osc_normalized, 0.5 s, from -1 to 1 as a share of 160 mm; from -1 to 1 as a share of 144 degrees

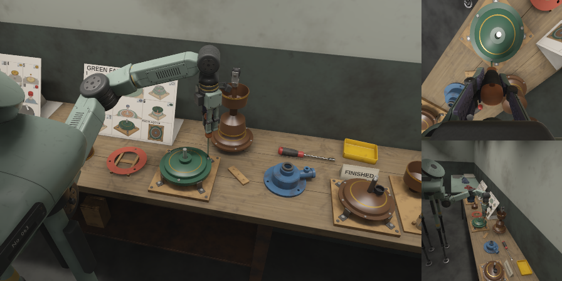R 666 -325 230, 0 0 -100, 73 69 0, 31. Base. Camera -224 -529 934, 74 16 -65, 22 -98 1

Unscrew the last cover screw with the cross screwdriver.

[-0.011, -0.007, -0.001, 0.000, 0.000, -0.445, 0.64, 0.000, 0.000, 0.000]
